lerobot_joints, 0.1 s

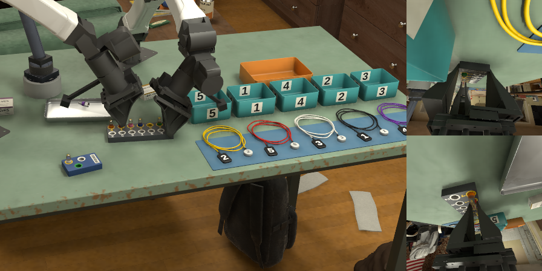R joints 46 6 122 22 89 2, 304 -36 29, 32 38 -87, -71 70 4, 11. L joints 30 42 73 73 56 -109, 401 35 16, -37 -43 -82, 70 -71 6, 60. Camera 1239 -1146 882, -45 72 -52, 83 55 5
{"right_j1.pos": 46.3, "right_j2.pos": 6.0, "right_j3.pos": 122.2, "right_j4.pos": 22.1, "right_j5.pos": 88.5, "right_j6.pos": 2.2, "right_grip.pos": 14, "left_j1.pos": 29.8, "left_j2.pos": 41.7, "left_j3.pos": 72.8, "left_j4.pos": 72.9, "left_j5.pos": 56.2, "left_j6.pos": -109.0, "left_grip.pos": 80}

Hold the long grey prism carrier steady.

{"right_j1.pos": 47.3, "right_j2.pos": 5.9, "right_j3.pos": 122.4, "right_j4.pos": 21.9, "right_j5.pos": 90.5, "right_j6.pos": 2.2, "right_grip.pos": 1, "left_j1.pos": 29.8, "left_j2.pos": 41.7, "left_j3.pos": 72.8, "left_j4.pos": 72.9, "left_j5.pos": 56.2, "left_j6.pos": -109.0, "left_grip.pos": 66}
